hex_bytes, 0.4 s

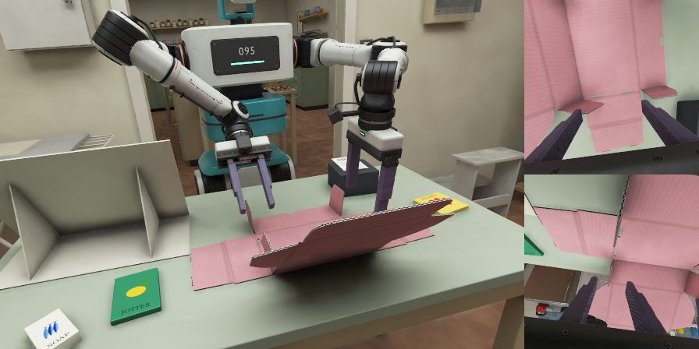R -34 315 603, 20 61 -76, 97 -1 24, 52. L 210 323 629, -3 99 11, -25 -11 96, 109. Base. Camera 1230, -3 38 93, 100 7 0

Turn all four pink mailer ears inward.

95B7F86047FF9517EC97580080080080080080025C800800800
